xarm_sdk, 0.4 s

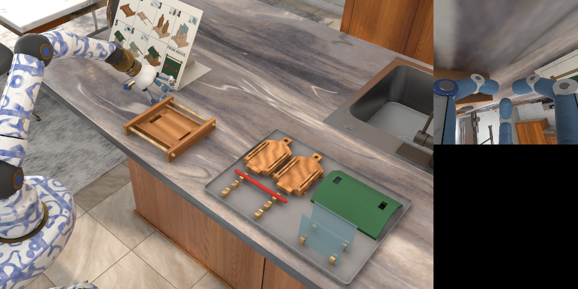R 718 82 948, 53 -41 -74, 84 20 50, 21, tips 0 -19 133, 16 9 133, -16 9 133. Base. Camera -200 -955 1941, 56 49 -67, 66 -75 0
arm.set_servo_cartesian([717.8, 82.0, 948.4, 146.2, 26.9, 86.7])
arm.set_gripper_position(127)
arm.move_thumb(0.0, -18.8, 132.6)
arm.move_index(15.9, 8.8, 132.5)
arm.move_middle(-16.4, 9.4, 132.7)
base.move(0.0, 0.0, 0.0)

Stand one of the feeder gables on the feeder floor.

arm.set_servo_cartesian([717.0, 81.7, 951.5, 146.3, 26.7, 86.6])
arm.set_gripper_position(128)
arm.move_thumb(0.0, -18.9, 132.6)
arm.move_index(15.8, 9.0, 132.7)
arm.move_middle(-16.5, 9.5, 132.7)
